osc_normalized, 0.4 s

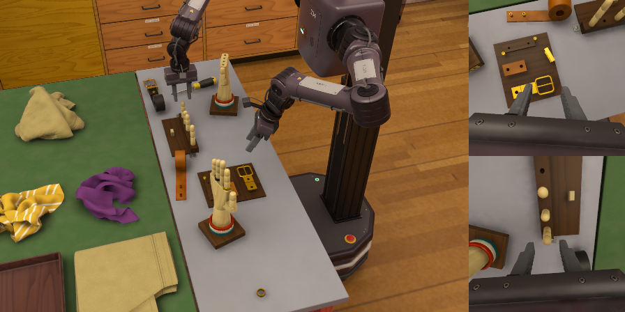R 546 -138 116, -1 0 -100, 100 1 -1, 40. L 391 206 144, 41 -14 -90, -33 -95 0, 46. Camera 808 1482 1295, -20 -71 -67, -96 27 1

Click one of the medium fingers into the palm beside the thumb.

[0.001, 0.002, -0.143, 0.007, -0.015, 0.001, 0.28, 0.000, 0.000, 0.000, 0.000, 0.000, 0.000, 0.17]
